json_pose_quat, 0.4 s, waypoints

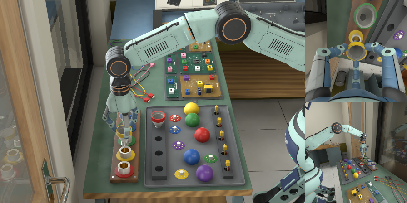R 629 70 130, 0 0 -100, -98 22 0, 46, tips 0 -30 146, 27 16 146, -27 16 146. Base. Camera 504 1289 1061, 2 -83 -56, -100 0 -3
{"arm": {"position": [0.629, 0.070, 0.130], "rotation": [0.000, -0.624, 0.782, 0.001], "gripper": 0.046, "thumb": [0.000, -0.030, 0.146], "index": [0.027, 0.016, 0.146], "middle": [-0.027, 0.016, 0.146]}, "base": [0.000, 0.000, 0.000]}

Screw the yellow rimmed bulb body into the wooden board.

{"arm": {"position": [0.629, 0.071, 0.126], "rotation": [0.002, -0.664, 0.747, -0.002], "gripper": 0.032, "thumb": [0.000, -0.021, 0.143], "index": [0.018, 0.010, 0.143], "middle": [-0.017, 0.010, 0.143]}}
